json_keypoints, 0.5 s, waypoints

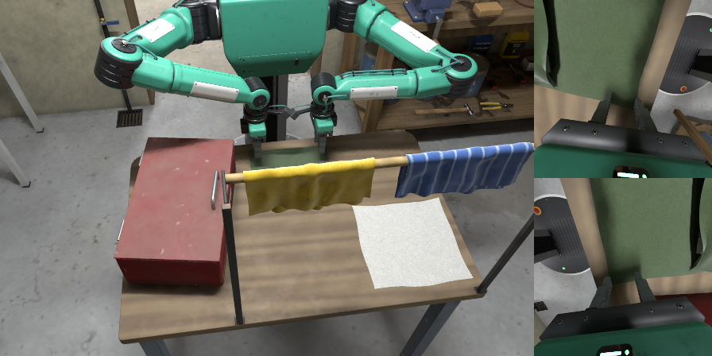R 388 -91 39, 8 0 -100, 100 0 8, 43. L 393 106 36, 8 1 -100, -100 0 -8, 43. Base. Camera 1380 -193 1091, -63 9 -77, 14 99 0
{"right": {"points": [379.0, -90.8, 158.2, 357.1, -91.2, 36.1, 419.4, -91.0, 40.9]}, "left": {"points": [384.0, 105.1, 155.5, 361.9, 106.2, 33.5, 424.4, 106.2, 38.2]}, "base": [0.0, 0.0, 0.000]}

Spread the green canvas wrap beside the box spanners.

{"right": {"points": [373.7, -89.2, 133.6, 347.3, -90.0, 12.4, 409.8, -89.8, 15.0]}, "left": {"points": [379.8, 107.0, 132.1, 354.0, 108.1, 10.7, 416.6, 108.1, 13.7]}, "base": [0.0, 0.1, 0.000]}
